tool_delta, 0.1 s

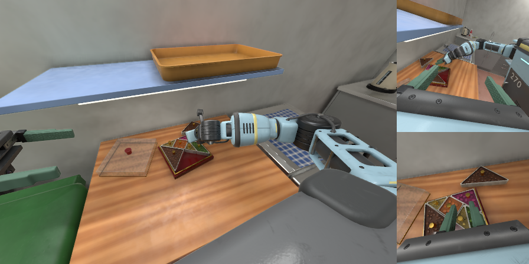R -33 438 491, -37 67 65, 87 1 49, 29. L -277 199 177, 87 22 43, 45 -5 -89, 110. Base. Camera 542, 0 65 76, 100 0 0

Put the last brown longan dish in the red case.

R525531526506502495504 L500500500 B500500500
